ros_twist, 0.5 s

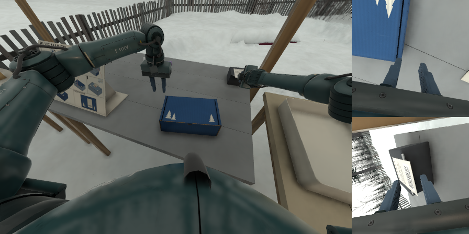R 789 -300 87, 88 -11 -47, -47 5 -88, 40. L 544 143 134, 1 0 -100, 4 100 0, 35. Base. Head 7 49. Camera 107 10 455, 65 8 -75, 13 -99 0

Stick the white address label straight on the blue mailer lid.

right_twist: {linear: {x: 0.018, y: -0.002, z: -0.010}, angular: {x: 0.00, y: 0.00, z: 0.00}}
right_gripper: {position: 0.000}
left_twist: {linear: {x: 0.000, y: 0.000, z: 0.000}, angular: {x: 0.00, y: 0.00, z: 0.00}}
left_gripper: {position: 0.035}
cmd_vel: {linear: {x: 0.000, y: 0.000}, angular: {z: 0.000}}
head: {pan: 0.00, tilt: 0.00}
